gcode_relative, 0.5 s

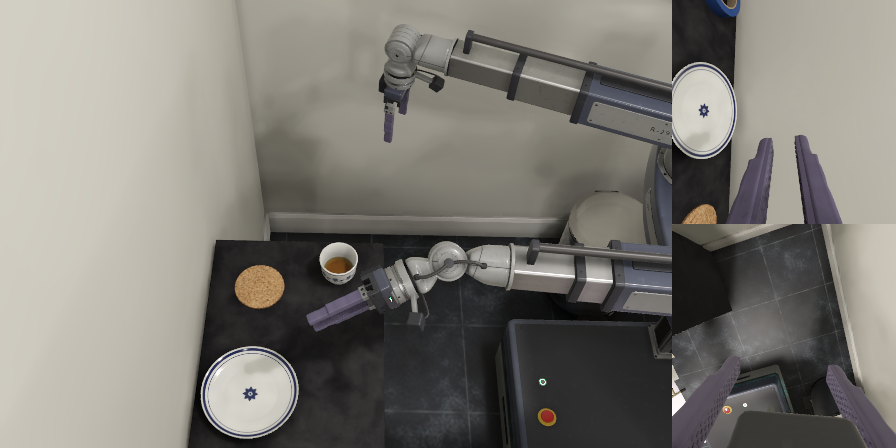R 630 -384 907, 1 0 -100, -37 -93 0, 80. L 778 205 1073, 89 33 -30, 29 10 95, 19. Camera 722 825 2270, 2 -56 -83, -100 -3 -1

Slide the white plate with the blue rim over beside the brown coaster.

T1 G91 G1 X-0.2 Y0.3 Z-49.4
T2 G91 G1 X0.2 Y-0.4 Z-50.2
